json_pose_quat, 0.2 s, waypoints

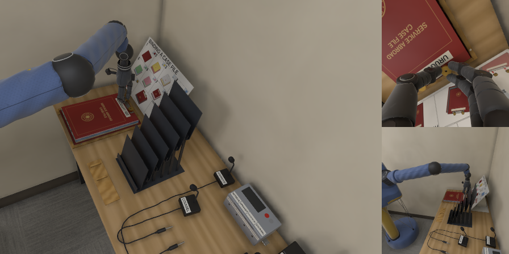R 774 -784 58, -1 1 -100, 99 -13 -1, 11, tips 0 -19 177, 15 15 177, -15 14 177. Base. Camera -248 -946 1014, 67 -13 -73, -1 -98 18
{"arm": {"position": [0.774, -0.784, 0.058], "rotation": [0.006, -0.750, -0.661, 0.001], "gripper": 0.011, "thumb": [0.000, -0.019, 0.177], "index": [0.015, 0.015, 0.177], "middle": [-0.015, 0.014, 0.177]}, "base": [0.000, 0.000, 0.000]}

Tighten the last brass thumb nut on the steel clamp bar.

{"arm": {"position": [0.777, -0.783, 0.060], "rotation": [0.004, -0.875, -0.484, 0.001], "gripper": 0.000, "thumb": [0.000, -0.003, 0.170], "index": [0.015, 0.006, 0.173], "middle": [-0.015, 0.005, 0.174]}}
